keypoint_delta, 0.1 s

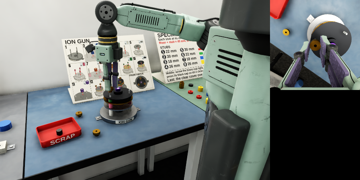R -90 271 664, 0 100 0, 35 0 94, 22. Base. Camera 418, 0 40 92, 100 -1 0

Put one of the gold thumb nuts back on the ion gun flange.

R500504500502500504498500496 B500500500
